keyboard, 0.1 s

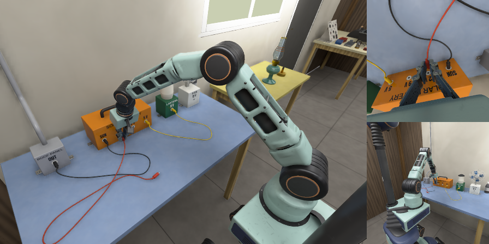R -240 611 664, -23 94 24, -74 -1 -67, 11. Base. Camera 680, 3 61 79, 100 -6 0

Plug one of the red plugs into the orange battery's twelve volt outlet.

> x11
